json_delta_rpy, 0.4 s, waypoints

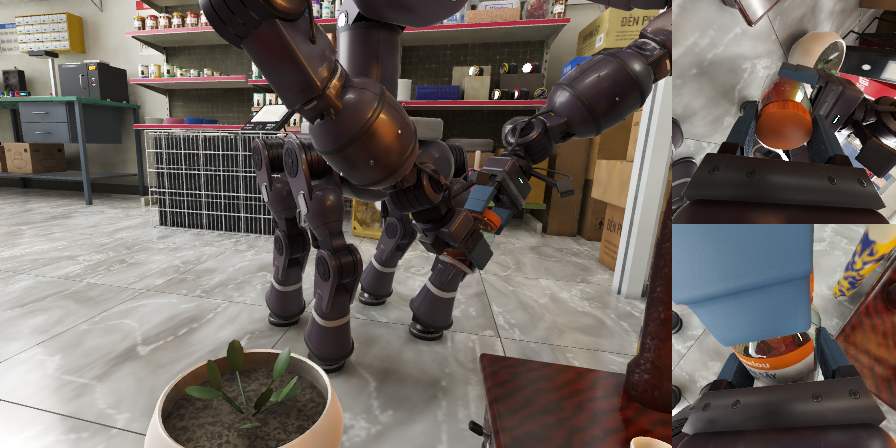R 435 -50 350, 1 72 -69, 100 -1 1, 71. L 435 -7 412, 1 -62 -79, 5 -78 62, 60. Camera 899 -592 536, -85 49 -20, 50 87 2

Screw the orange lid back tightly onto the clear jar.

{"right": {"position": {"x": 0.4, "y": 1.6, "z": 1.7}, "rotation": {"roll": 0.0, "pitch": 0.9, "yaw": 0.6}, "grip": 0.57}, "left": {"position": {"x": -2.1, "y": -1.4, "z": -1.1}, "rotation": {"roll": 0.3, "pitch": -3.5, "yaw": -4.1}, "grip": 0.48}}
